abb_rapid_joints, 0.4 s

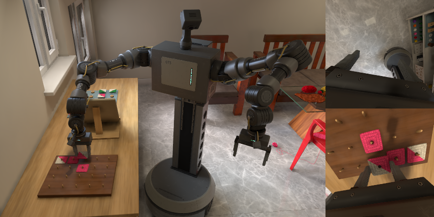R joints 90 26 -111 64 -71 9 99, 628 -304 64, 0 0 -100, 50 -86 0, 55. L joints -34 130 17 111 -56 22 136, 447 482 229, 0 0 -100, 0 -100 0, 110. Torso joints 723. Base. Camera 1340 531 947, -76 -40 -51, -47 88 1
T_ROB_R: MoveAbsJ [90.0,26.2,-110.7,63.8,-71.1,8.8,98.8], vmax, fine, tool0;
T_ROB_R: g_MoveTo 54.8;
T_ROB_L: MoveAbsJ [-34.4,130.2,16.8,110.5,-55.7,21.9,135.5], vmax, fine, tool0;
T_ROB_L: g_MoveTo 110.0;
Set_torso [723.3];
Set_base [0.0,0.0,0.0];

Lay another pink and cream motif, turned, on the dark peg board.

T_ROB_R: MoveAbsJ [89.5,25.7,-110.1,64.5,-71.2,8.0,100.4], vmax, fine, tool0;
T_ROB_R: g_MoveTo 39.8;
T_ROB_L: MoveAbsJ [-34.3,130.2,16.7,110.5,-55.7,22.0,135.5], vmax, fine, tool0;
Set_base [-0.1,0.0,0.0];
